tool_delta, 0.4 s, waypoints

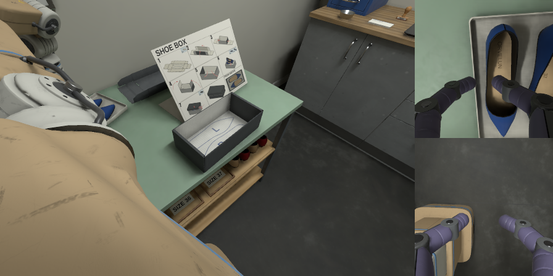R 511 408 -89, 15 98 13, 65 0 -76, 36, tips 0 -26 146, 0 26 146. L -467 457 489, -7 99 -12, -86 1 50, 18, tips 0 18 146, 0 -17 146. Base. Head 49 50. Camera 1371, 0 77 64, 100 0 0

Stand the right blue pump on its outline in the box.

R501500500500500500499t500500500i500500500 L495507553499500498501t500500500i500500500 B500500500
